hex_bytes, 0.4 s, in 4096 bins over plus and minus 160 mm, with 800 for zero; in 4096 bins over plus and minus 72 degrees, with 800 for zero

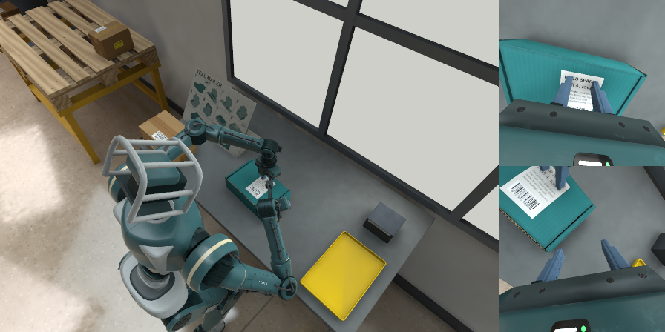R 113 1100 645, 28 83 49, 91 -40 14, 71. L 72 1143 812, 0 100 0, 66 0 -75, 35. Base. Camera 1234, 0 79 61, 100 1 0

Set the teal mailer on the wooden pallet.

88786989F9AC707C0616F800800800800800800AE0800800800
